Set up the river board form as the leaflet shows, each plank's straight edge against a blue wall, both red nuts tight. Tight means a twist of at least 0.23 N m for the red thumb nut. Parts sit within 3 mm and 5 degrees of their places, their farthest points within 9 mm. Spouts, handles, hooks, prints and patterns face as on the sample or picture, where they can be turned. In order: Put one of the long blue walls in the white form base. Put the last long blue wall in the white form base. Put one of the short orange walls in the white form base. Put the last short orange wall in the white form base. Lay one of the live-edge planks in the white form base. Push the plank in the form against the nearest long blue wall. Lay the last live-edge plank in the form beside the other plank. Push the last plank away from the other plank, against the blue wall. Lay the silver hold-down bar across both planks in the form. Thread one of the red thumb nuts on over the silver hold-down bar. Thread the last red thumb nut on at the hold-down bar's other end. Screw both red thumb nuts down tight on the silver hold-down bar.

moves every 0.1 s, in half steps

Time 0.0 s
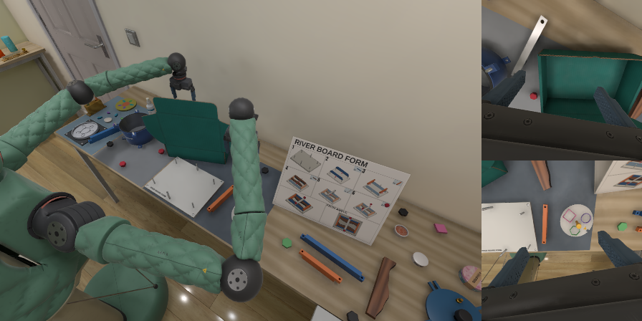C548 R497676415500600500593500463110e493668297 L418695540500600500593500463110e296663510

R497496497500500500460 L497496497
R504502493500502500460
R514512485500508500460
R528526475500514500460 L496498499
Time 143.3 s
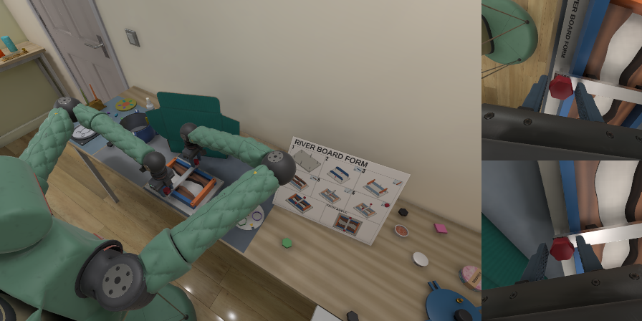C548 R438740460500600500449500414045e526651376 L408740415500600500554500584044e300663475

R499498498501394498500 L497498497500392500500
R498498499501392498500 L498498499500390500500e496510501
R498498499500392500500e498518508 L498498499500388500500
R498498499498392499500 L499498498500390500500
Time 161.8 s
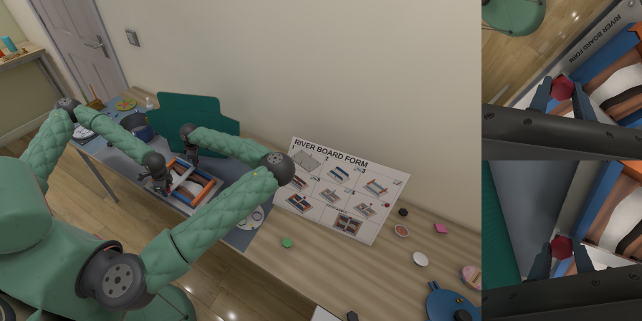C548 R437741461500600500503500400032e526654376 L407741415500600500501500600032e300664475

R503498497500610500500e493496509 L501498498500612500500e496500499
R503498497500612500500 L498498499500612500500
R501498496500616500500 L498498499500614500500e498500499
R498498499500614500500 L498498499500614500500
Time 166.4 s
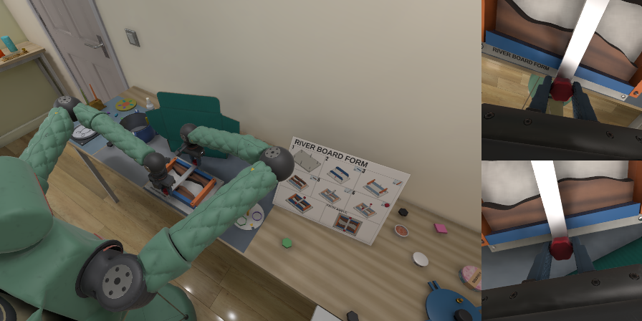C548 R437741461500600500416500554032e524647377 L407741415500600500590500457032e301662475

hold
hold
R501496496501532498500 L499496498500536500500
R501496496501566498500 L499496498500574500500e498502499
R501496496500592500500e492492508 L499496498500596500500
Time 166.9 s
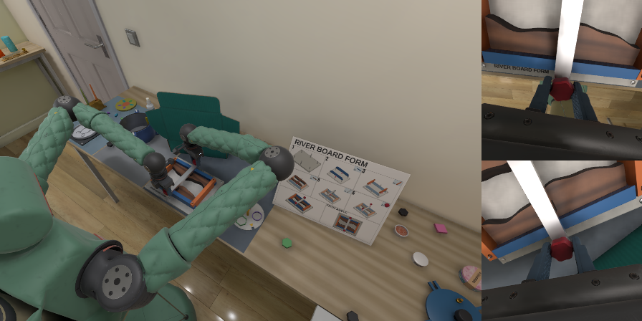C548 R437741460500600500436500577032e524647377 L407741415500600500571500430033e300662475

R502496499500608500500 L499496498500612500500
R502496499500614500500 L499498498500616500500e496502501
R501496496500614500500 L498498499500610500500
R499496496500600500500 L499498498502606501500
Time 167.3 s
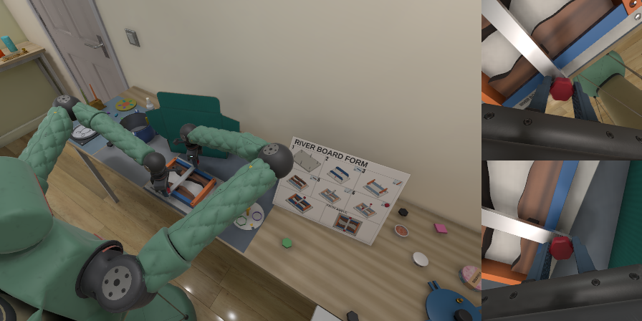C548 R438741461500600501509499600033e523644377 L407741415500600500497500400032e300661475

R499498496500582500500e491496510 L498498499502590501500e500502500
R499498498500550500500 L498498499500554500500
R499496498500518500500 L498498499500522500500
hold
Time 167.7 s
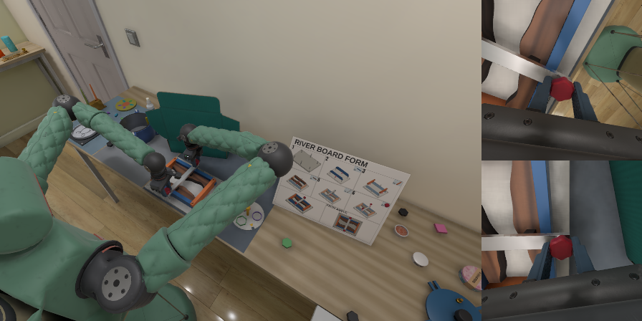C548 R438741460500600500537500593031e523642377 L407741415500600500466500406032e300660475

hold
R499496498500512500500
R499498498500520500500
R499498498500518500500
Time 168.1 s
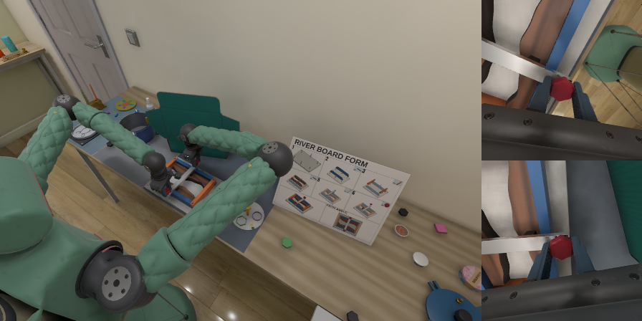C548 R438741460500600500542500591032e523642377 L407741415500600500465500406032e300660475

hold
hold
R498496499500506500519 L498498499500502500518
hold
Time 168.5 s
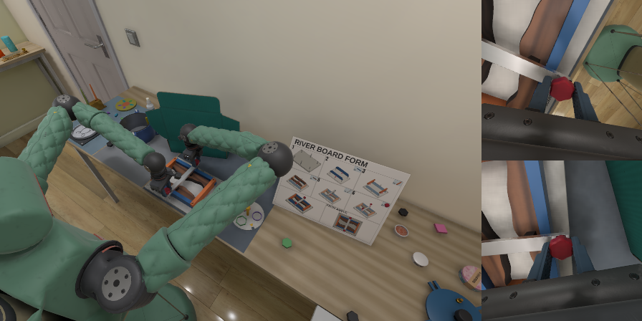C548 R438741460500600500545500589038e523642377 L407741415500600500465500407045e300660475

hold
hold
R499494498 L499494498
R499480498 L499482496
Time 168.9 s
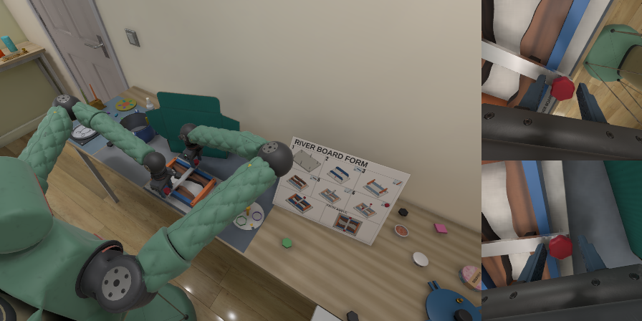C548 R438740460500600500547500589050e523642377 L407740415500600500464500407050e300660475

R502464499 L497466495
R517446505 L491446489
R534434512 L487430480
R561430513e516482471 L480418467e488454490
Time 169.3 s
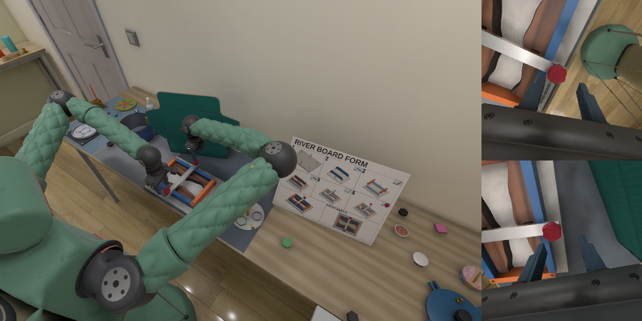C548 R443728462500600500547500588050e524638373 L406728412500600500464500407050e299654474

R578438503e524486459 L474416460e486448490
R579436476 L474420460
R563438447 L477430463
R535446433 L483448472
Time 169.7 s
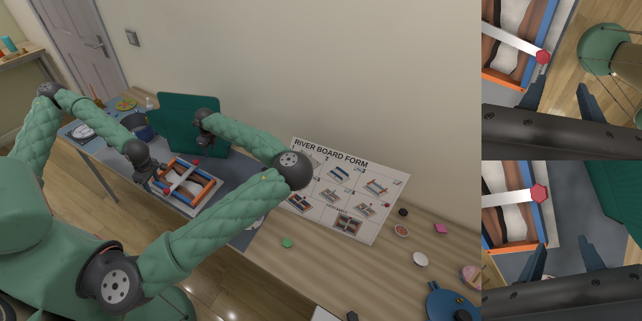C548 R459715455500600501547500588050e532633358 L401712404500600500464500407050e296643472

R513454431 L484464481
R498464446 L490480491
R494476463
R497488482
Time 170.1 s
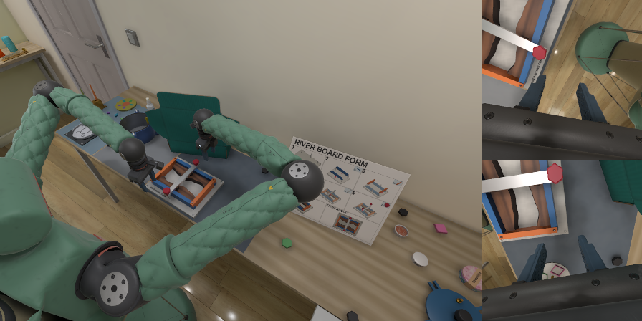C548 R460709445500600501547499588050e537631348 L399709403500600500464500407050e295640471

R498494493
hold
hold
hold
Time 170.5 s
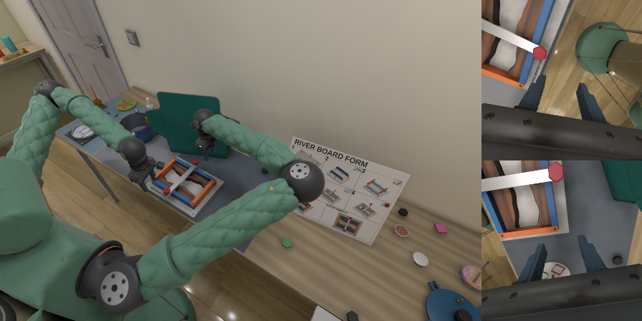C548 R460709445500600500547500588050e537631347 L399709403500600500464500407050e295640471

hold
R494498498 L496498499
R492498500 L494498498
R494496500
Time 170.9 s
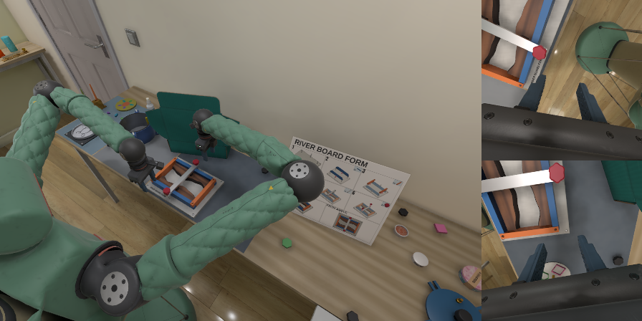C548 R459709445500600500547500588050e537631347 L399709403500600500464500407050e295640471

hold
hold
hold
hold
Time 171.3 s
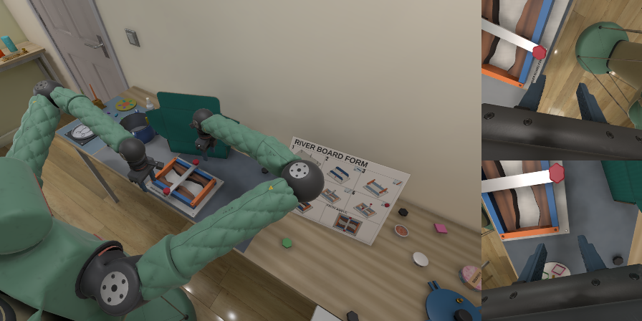C548 R459709445500600500547500588050e537631347 L399709403500600500464500407050e295640471

hold
hold
hold
hold
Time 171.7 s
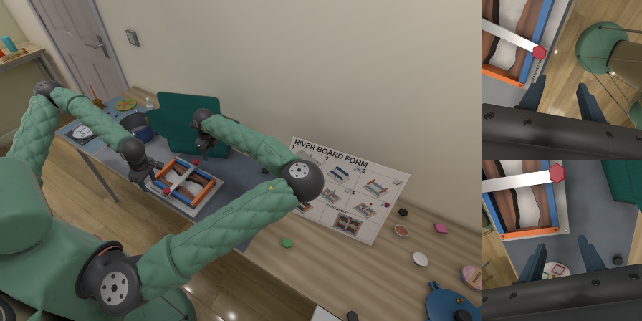C548 R459709445500600500547500588050e537631347 L399709403500600500464500407050e295640471

done
